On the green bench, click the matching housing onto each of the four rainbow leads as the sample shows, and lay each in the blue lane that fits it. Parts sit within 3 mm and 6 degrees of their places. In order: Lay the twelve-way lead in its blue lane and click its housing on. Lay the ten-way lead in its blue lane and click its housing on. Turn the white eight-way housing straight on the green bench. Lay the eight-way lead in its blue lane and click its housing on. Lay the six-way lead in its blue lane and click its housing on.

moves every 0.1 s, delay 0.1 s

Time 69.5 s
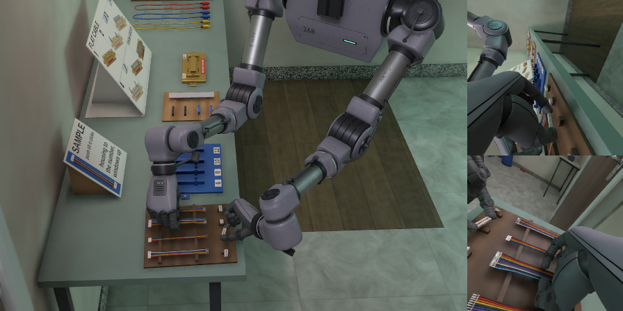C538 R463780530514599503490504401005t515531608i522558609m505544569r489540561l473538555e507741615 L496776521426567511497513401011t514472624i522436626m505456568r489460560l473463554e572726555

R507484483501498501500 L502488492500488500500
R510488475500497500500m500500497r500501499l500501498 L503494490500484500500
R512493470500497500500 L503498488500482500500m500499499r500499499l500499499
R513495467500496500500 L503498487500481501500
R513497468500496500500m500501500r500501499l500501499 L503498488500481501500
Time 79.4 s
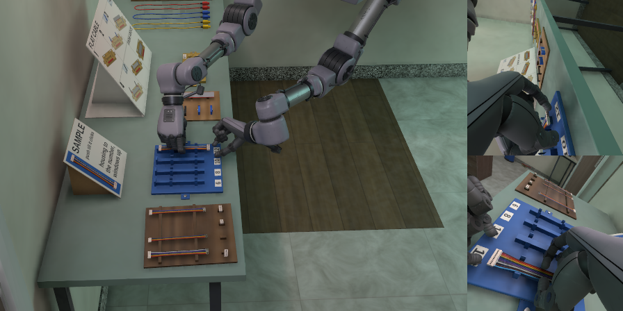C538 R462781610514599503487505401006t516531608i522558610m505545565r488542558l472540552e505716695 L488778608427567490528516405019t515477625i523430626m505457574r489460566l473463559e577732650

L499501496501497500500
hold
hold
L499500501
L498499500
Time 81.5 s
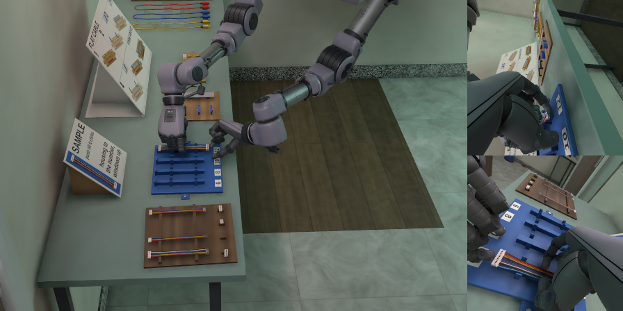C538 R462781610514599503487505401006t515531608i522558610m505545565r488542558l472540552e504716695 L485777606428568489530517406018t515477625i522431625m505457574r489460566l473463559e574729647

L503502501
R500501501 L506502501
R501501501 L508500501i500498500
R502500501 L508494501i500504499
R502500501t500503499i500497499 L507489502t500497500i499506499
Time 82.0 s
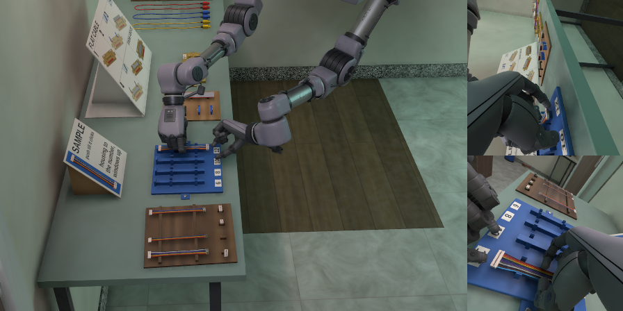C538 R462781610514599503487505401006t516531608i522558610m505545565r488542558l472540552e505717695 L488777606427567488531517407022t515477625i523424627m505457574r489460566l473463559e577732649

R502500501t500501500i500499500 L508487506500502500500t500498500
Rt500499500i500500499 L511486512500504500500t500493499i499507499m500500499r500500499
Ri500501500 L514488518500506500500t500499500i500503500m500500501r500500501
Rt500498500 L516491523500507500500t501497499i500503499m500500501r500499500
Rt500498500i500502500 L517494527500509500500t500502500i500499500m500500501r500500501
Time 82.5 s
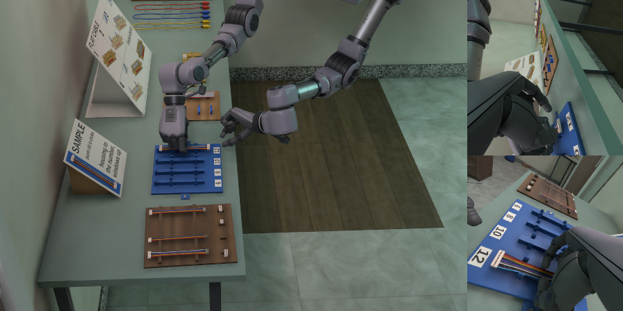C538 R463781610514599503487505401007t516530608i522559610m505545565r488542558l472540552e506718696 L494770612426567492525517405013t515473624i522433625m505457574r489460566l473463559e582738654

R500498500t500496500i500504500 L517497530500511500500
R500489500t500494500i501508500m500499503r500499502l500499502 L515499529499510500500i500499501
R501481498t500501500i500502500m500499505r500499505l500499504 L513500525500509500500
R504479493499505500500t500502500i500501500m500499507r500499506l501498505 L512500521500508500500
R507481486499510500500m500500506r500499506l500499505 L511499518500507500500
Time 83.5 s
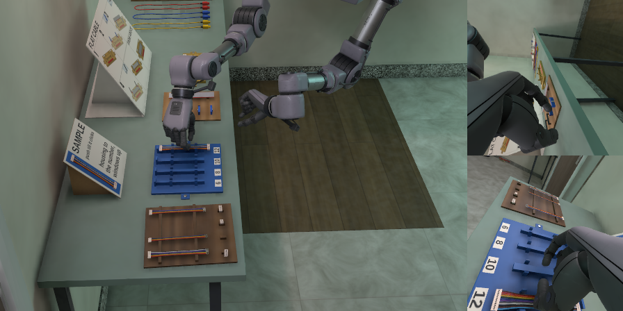C538 R467771603514599499469504405010t516529608i522564610m505544574r489540566l473538559e512717693 L506769634426567509501515401015t515474624i522432626m505457575r489460566l473463559e587746668

R501499499500501501500 L500500501
hold
hold
B501500500
B506501503
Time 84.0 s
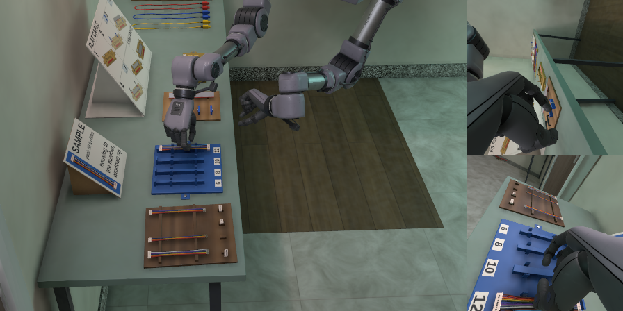C538 R468771603514599499467503406010t516529608i522564610m505544574r489540566l473538559e513717692 L507769635426567510501515401015t515474624i522432626m505457575r489460566l473463559e587746668

B516502507
B527504512
B538505516
B548506520
B556507524
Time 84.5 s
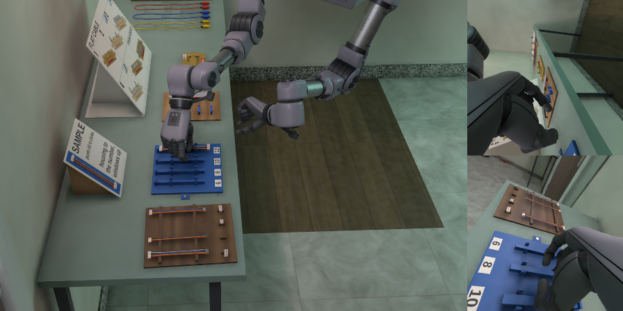C538 R467771590514599499470503405010t516529608i522564610m505544574r489540566l473538559e509717681 L504769624426567507504515401015t515474624i522432626m505457575r489460566l473463559e584746659

B560508526
B563509527
L501500500 B565510528
B566510529
B564509528
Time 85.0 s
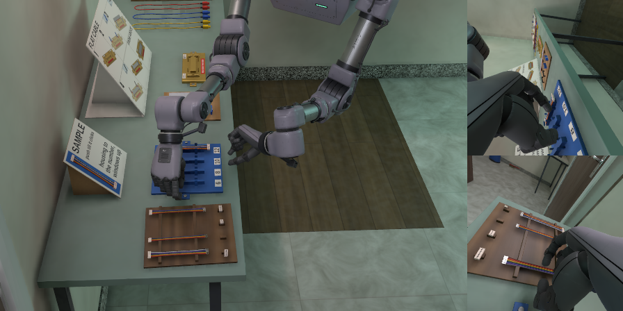C538 R464771546514599501481504402010t516529608i522564610m505544574r489540566l473538559e498717645 L498769584426567499515515402015t515474624i522432626m505457575r489460566l473463559e574746631

B558508525
B552507523
B545506520
B535504515
B526503511
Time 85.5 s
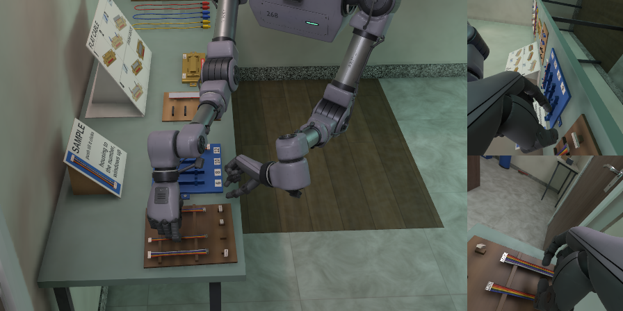C538 R466770511513599502489503401010t516529608i522564610m505544574r489540566l473538559e491717611 L497768551426567493523515404015t515474624i522432626m505457575r489460566l473463559e568746604

B514502506
hold
hold
hold
hold
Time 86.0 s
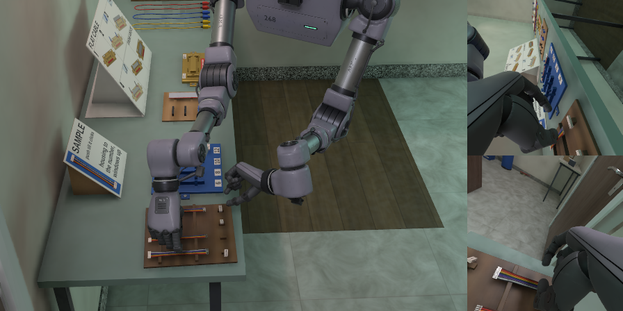C538 R467771505513599502491504400010t516529608i522564610m505544574r489540566l473538559e489717603 L497769546426567492524515404015t515474624i522432626m505457575r489460566l473463559e567746598

hold
hold
hold
hold
hold
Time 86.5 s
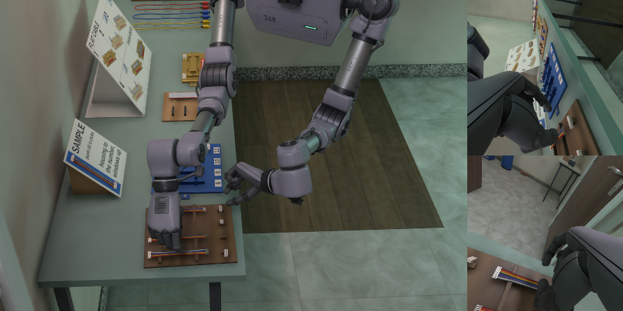C538 R467771505513599502491503400010t516529608i522564610m505544574r489540566l473538559e489717603 L497769546426567492524515404015t515474624i522432626m505457575r489460566l473463559e567746598

R498508501 L495508501
R496517502 L491515502
R495521503 L490518503
R495518502 L492517502500499500500
R498515501 L495515501
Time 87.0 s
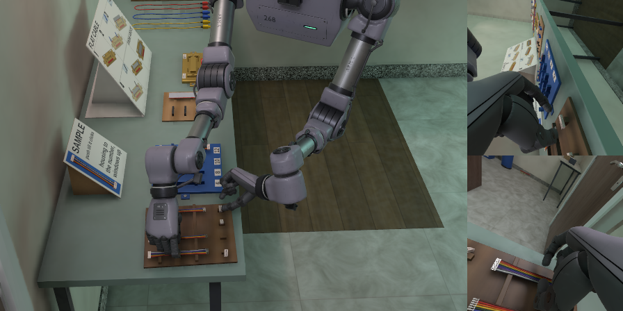C538 R465777506514599502491504400010t516529608i522564610m505544574r489540566l473538559e488717603 L493775547426567492524515404015t515474624i522432626m505457575r489460566l473463559e565746598

R499512500 L497512500
R500507500 L499507500
R500502500500501500500
hold
hold
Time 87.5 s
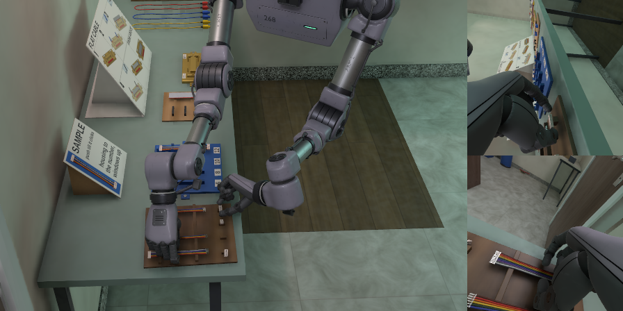C538 R465782506514599502490504401010t516529608i522564610m505544574r489540566l473538559e487716603 L492779547426567491525515404015t515474624i522432626m505457575r489460566l473463559e564746599

R501501500t500501500i500498500 L500500500500501500500t500499500i500503499
Rt500504500i500495500 Lt500496500i499506499
L500500499500501500500
R500501499t500504500i500495500 Lt500496500i500504500
Ri500495500 Lt500499500i500501500
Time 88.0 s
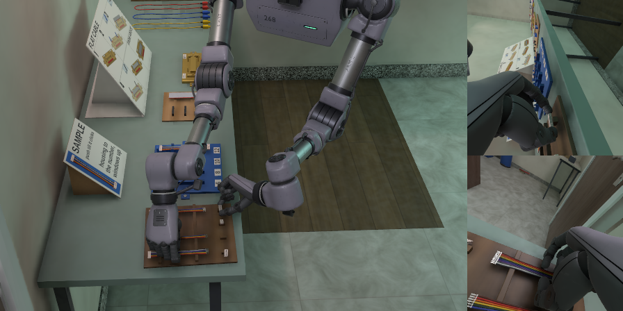C538 R465782506514599502490504401005t516532608i522560610m505544574r489540566l473538559e487716603 L492779547426567492524515404010t515472624i522437625m505457575r489460566l473463559e564745598

R500500499t500502500i500495500 L500500500t501497499i500503499m500500499r500500499
Rt500498499i500499499 Lt501492498i500508498m500500497r500500497l500499498
Rt500502498i500498498m500500499r500500499 Lt501488497i499511496l500500497
Rt501504497i500497497m500500497r500500497l500500497 Lm500500497r500500497
R500498500t501504498 L500498500t501488497i499511496m500500497r500500497l500500498
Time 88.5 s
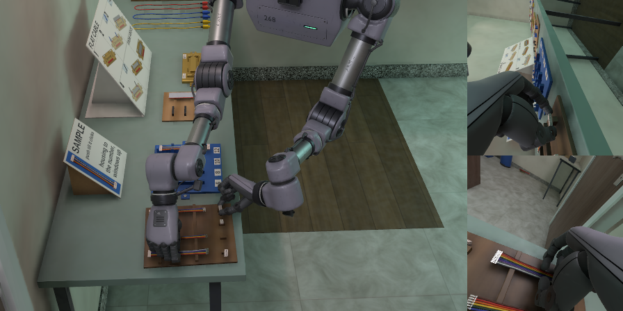C538 R465782506514599502490504401003t515532608i522557609m505544573r489540565l473538559e487716602 L492779547426567492524515404007t514470624i522439625m505457572r489460564l473462557e564745598

R500493500t501505499i500496499m500500497r500500497 L500490500t502488497m500500497r500500497l500500498
R500487500m500500497r500500497l500500498 L500482499t503488497m500500497r500500497l500500498
R499484502500498500500i500496498m500500497l500500498 L498480491500496500500m500500497r500500497l500500498
R498484504500497500500i500495497m500500497r500500497l500500498 L495483482500491500500
R497486505500495500500 L492489471500486500500m500500497r500499498l500499498
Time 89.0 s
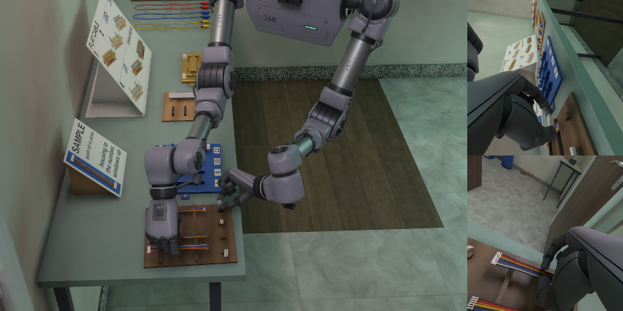C538 R465777506514599502491503400003t516533609i522557610m505544569r489540561l473538555e488717604 L492773545426567491526515405007t514470624i522439625m505456568r489460559l473463554e564745598

R497490506501493500500m500500497r500501498l500501498 L490495465500483500500
R496493507501491500500 L490498464500483501500t503488497m500500497r500499498
R496495508500490499500 L491499466500484501500
R497497507500492499500m500501499r500501499l500501499 L493499473500486500500m500499498r500499499l500499499
R497498506500494500500 L495499480499489500500
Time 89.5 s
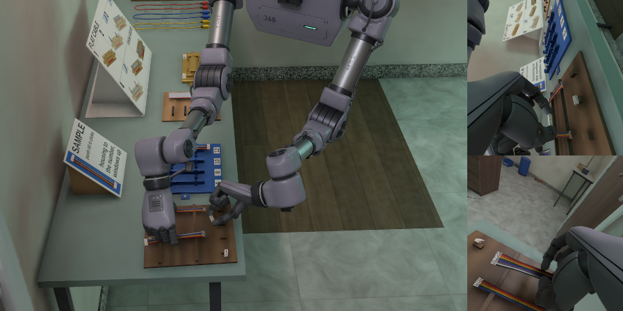C538 R463772510513599504506504400003t515532609i522557610m505544565r488541558l473539553e486720605 L487769525432567469553516417007t514470624i522439625m505456563r488459556l473462552e563742591

R498498504500496500500 L497500487499493500500
R499499503500497500500 L498500492500496500500r500499499l500499499
L499500496500498500500
hold
hold
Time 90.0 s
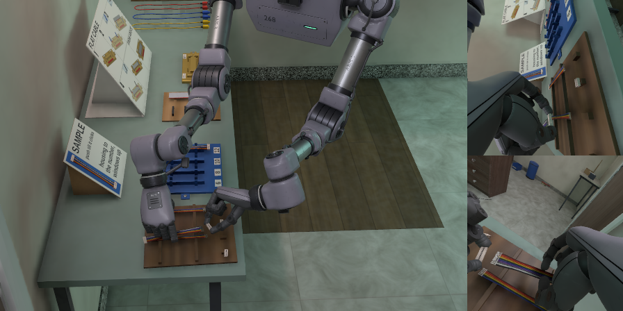C538 R463771512513599505512504401003t515532609i522557610m505545564r488542558l472539552e484720606 L486769520436567463561515422008t514470624i522439625m505455563r488457555l472460551e562741590

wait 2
B497500498
B488500494
B476500487
B463500480
B453499475
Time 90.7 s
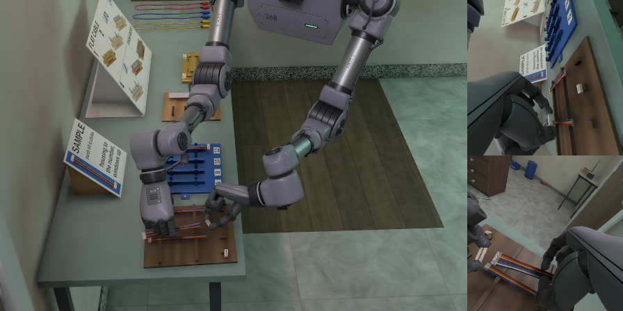C538 R462771517513599505510503401003t515532609i522557610m505545564r488542558l472539552e485720612 L485769525435567464559515421008t514470624i522439625m505455563r488457555l472460551e563741594

B444500471
B439500468
B437501466
B435501465
B439500467
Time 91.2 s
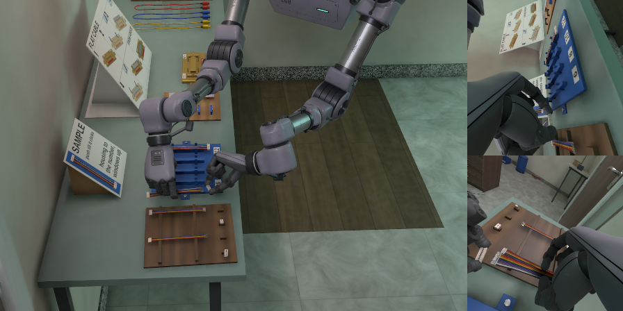C538 R460771555513599503499503400003t515532609i522557610m505545564r488542558l472539552e494720646 L485769560431567471550515415008t514470624i522439625m505455563r488457555l472460551e570741620

B443500469
B450500473
Lt504488497 B459500478
B471500484
B484500491
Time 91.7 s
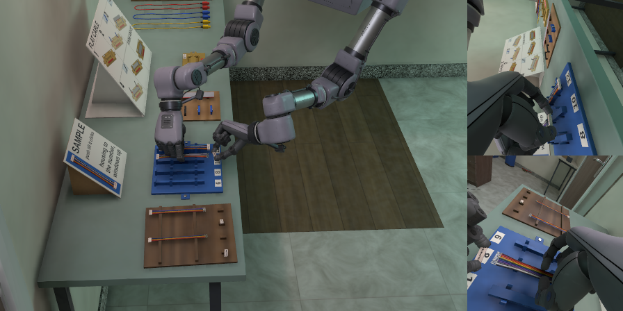C538 R463771589514599502489504401003t515532609i522557610m505545564r488542558l472539552e506720678 L487770592429567479542515410008t514470624i522439625m505455563r488457555l472460551e578741644

hold
hold
hold
hold
hold
